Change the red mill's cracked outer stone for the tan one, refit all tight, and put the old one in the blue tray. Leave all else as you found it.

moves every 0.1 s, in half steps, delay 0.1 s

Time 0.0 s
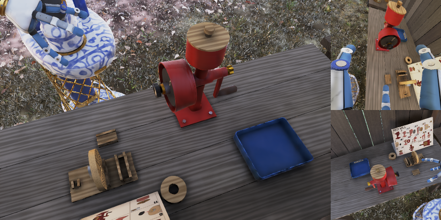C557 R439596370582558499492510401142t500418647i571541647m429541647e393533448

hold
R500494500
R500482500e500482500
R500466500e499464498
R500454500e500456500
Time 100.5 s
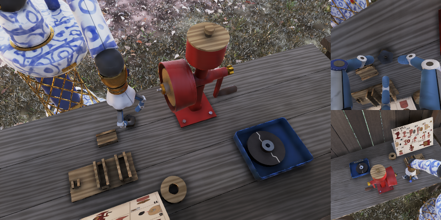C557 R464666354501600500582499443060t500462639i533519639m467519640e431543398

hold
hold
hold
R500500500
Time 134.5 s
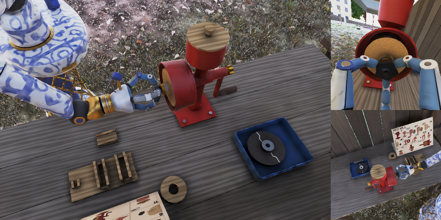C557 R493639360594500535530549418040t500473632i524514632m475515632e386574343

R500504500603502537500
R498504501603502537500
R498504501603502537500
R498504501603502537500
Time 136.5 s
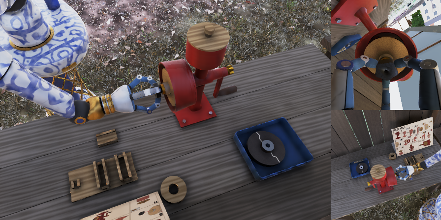C557 R493640360594500534487408537040t500473632i524514632m474515632e389572345

hold
hold
hold
hold
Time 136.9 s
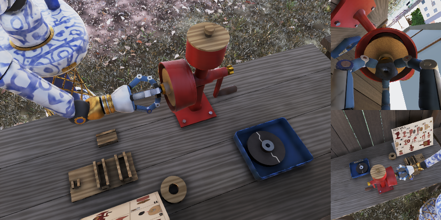C557 R493640360594500534487408537040t500473632i524514632m474515632e389572345

Rt500516491i479490487m520488488
Rt500508496i489495495m510494495
Rt500499500i499500500m501500500
Ri501500500m499501500
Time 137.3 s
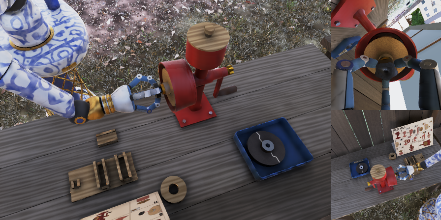C557 R493640360594500534487408537041t500472633i525513633m474514632e389572345

R500500500497500499500t500499500i501501500
R500500500t500499499i501501499m498502501
R500500500495500498500t500498500i502502500m497502503
R500500500473500491500t500493506i506505506m494504508
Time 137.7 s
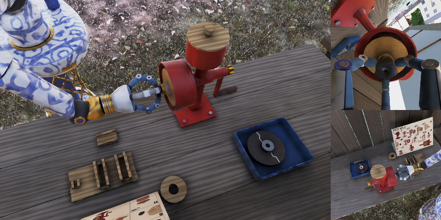C557 R493640360594500534486409539046t500469632i527515633m472516633e389572345

R500500500448500482500t500493505m496502505
R498500501423500474500t500496503i504503504m499501502
R498500501408500467500
R500500500400500464500i499499500
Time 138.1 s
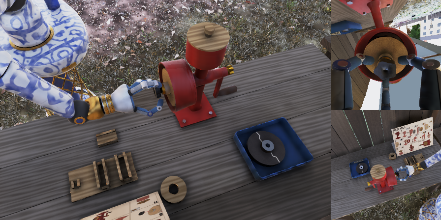C557 R493640360594500534474437573058t500464637i532519638m468518638e389572345

R500500500397500463500
R500498500397500463500t500499501
R500498500398500464500
R500500500398500464500
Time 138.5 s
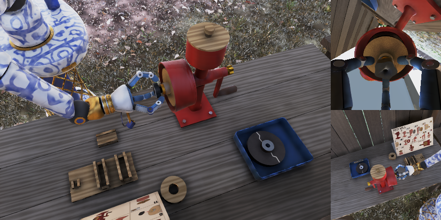C557 R493640360594500534467524591057t500463638i531518638m469518638e388573344

R500500500398500464500
R500500500397500463500
R500498500397500463500
R500498500398500464500
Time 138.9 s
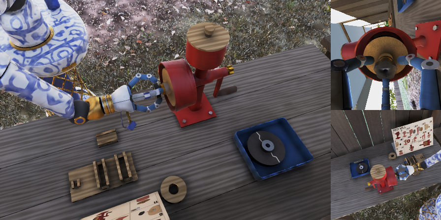C557 R493640360594500534481582554057t500463638i531518638m469518638e388573344

R498500501398500464500
R498500501397498463500
R500500500398498464500
R502500499398500464500
